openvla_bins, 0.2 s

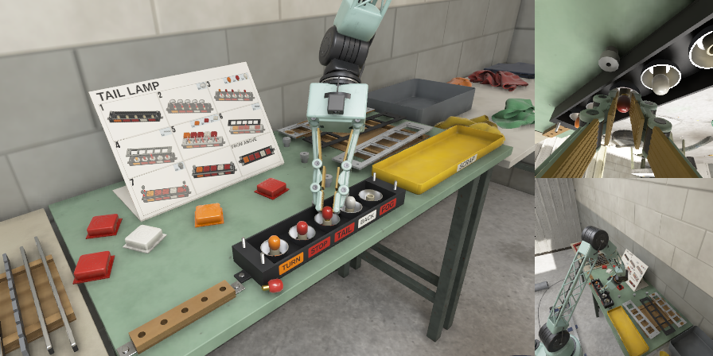R 123 46 736, -13 97 -20, 97 8 -24, 20. Base. Camera 444, -5 -88 -46

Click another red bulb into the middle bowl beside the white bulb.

128 128 128 128 128 128 51 128 128 128
